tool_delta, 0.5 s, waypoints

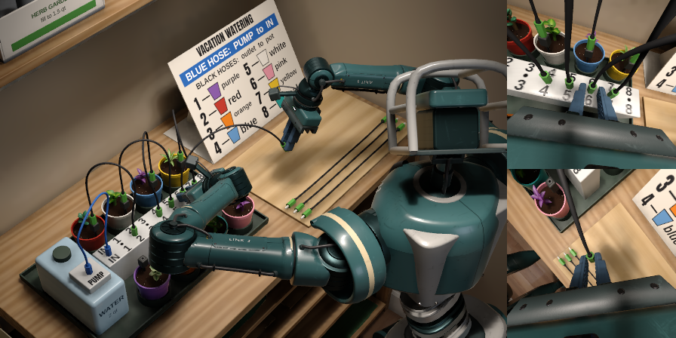R 93 1330 1479, -32 94 -12, -39 -1 92, 14. L -153 1381 1351, -58 65 48, 63 -1 77, 22. Base. Camera 1488, 0 69 72, 100 -1 0

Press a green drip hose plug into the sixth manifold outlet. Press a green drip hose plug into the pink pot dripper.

R611467508492534514486 L574498334498506502500 B500500500
